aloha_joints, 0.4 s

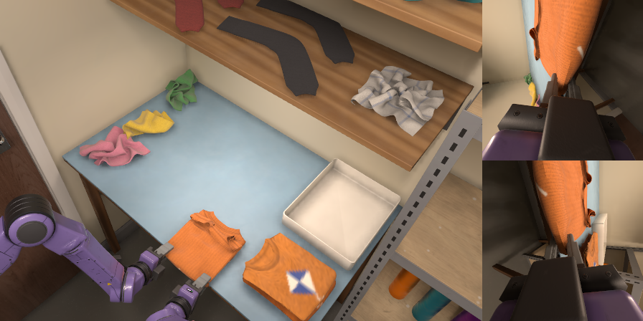R joints 117 11 33 113 -147 -67 74, 578 -64 17, 87 15 -46, 47 -1 88, 20. L joints 124 -9 26 109 -118 -70 78, 580 93 16, 87 15 -47, -47 1 -88, 20. Torso joints 642. Base. Camera 216 -435 1189, 52 38 -76, 63 -78 4
[2.162, -0.153, 0.453, 1.904, -2.063, -1.218, 1.355, 0.22, 2.038, 0.184, 0.569, 1.972, -2.557, -1.170, 1.290, 0.21, 0.642, 0.000, 0.000, 0.000]

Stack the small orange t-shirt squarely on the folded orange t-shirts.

[2.160, -0.152, 0.451, 1.903, -2.070, -1.223, 1.366, 0.08, 2.038, 0.185, 0.569, 1.973, -2.557, -1.171, 1.291, 0.06, 0.642, 0.000, 0.000, 0.000]
